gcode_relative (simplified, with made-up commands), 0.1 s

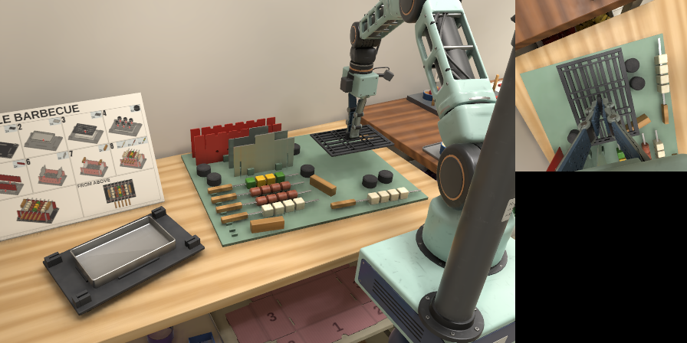R 606 -195 972, -1 0 -100, -100 9 1, 7. Base. Camera -366 589 1575, 76 -37 -53, -43 -90 1

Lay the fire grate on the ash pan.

G91 G1 X-3.0 Y18.0 Z12.5 A0.0 B0.0 C0.5 S0.0
